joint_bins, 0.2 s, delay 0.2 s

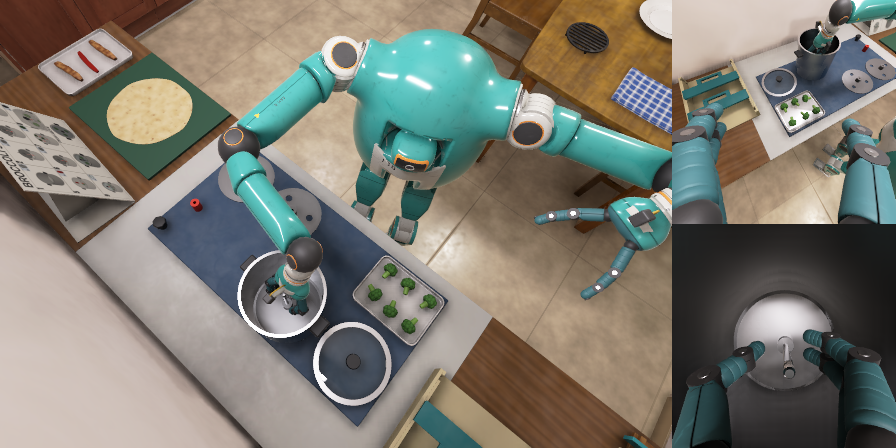R joints 86 48 -65 88 -114 90 -8, 586 -179 106, 28 -16 -95, -42 -91 3, 42, tips 0 -30 145, 12 29 146, -12 29 147. L joints 28 91 33 112 121 -85 80, 386 311 421, 48 -56 -67, -78 -62 -3, 126, tips 0 75 145, 12 -74 147, -12 -74 147. Torso joints 467. Base. Camera 731 -32 1028, -39 -10 -92, -33 94 4

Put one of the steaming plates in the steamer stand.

141 132 134 127 139 141 125 85 128 128 128 128 128 128 128 128 128 128 128 128 128 128 128 128 255 128 128 128 128 128 128 128 128 128 128 128 128 128
